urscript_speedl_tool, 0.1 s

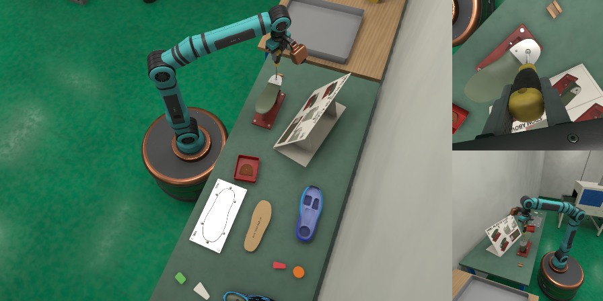R 126 1256 1076, 1 100 -1, 78 0 62, 31. Base. Camera 1588, -8 90 43, 100 9 0

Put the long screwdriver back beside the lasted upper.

speedl(in_tool([-0.092, -0.102, -0.066, -0.01, -0.14, -0.12]), a=5)
rq_move(205)
set_base([0.000, 0.000, 0.00])
